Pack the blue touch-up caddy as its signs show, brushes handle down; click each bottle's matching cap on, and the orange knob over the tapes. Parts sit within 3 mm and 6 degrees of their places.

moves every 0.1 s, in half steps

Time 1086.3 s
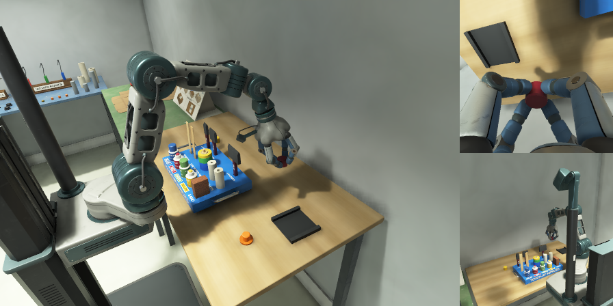C532 R530623436529596500551485585026t500478656i522500656m500523656r477500656e450539405

R403476550
R403476548
R404478550501498503500
R403478550
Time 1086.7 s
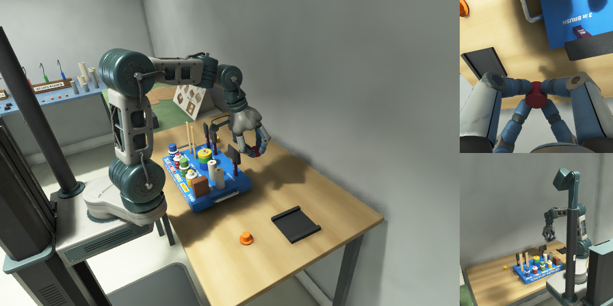C532 R512619445528596500551485585026t500478656i522500656m500523656r477500656e439536401

R403476550500500504500
R402476551500500504500
R404478552
R403476550
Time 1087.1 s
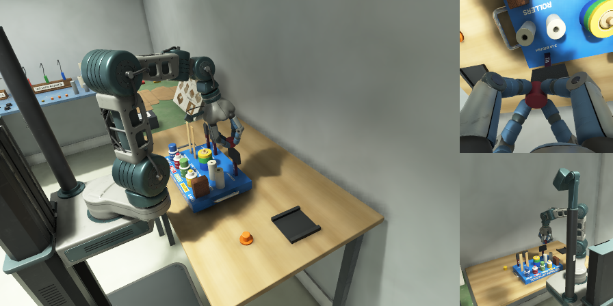C532 R489613456527596501550485585026t500478656i522500656m500523656r477500656e433535398

R403476550500500504500t500519491i468499479m501468480r533499480
R403476550
R403478550
R402480551
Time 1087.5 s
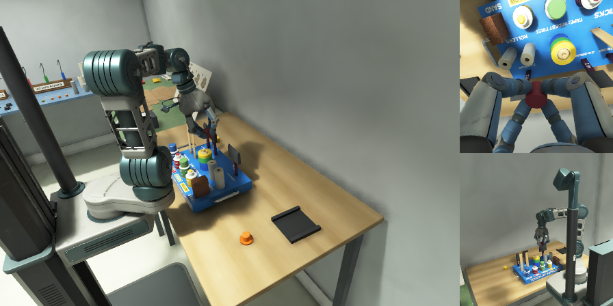C532 R468608466526597501550485585026t500478656i522500656m500523656r477500657e435535399

R402484551t500519490i468499478m501468480r533499479
R403496550501500503500i468499478m501468480r533499479
R405514549i468499478m501468480r533499479
R416542543i468499479m501468480r533499479e488498543
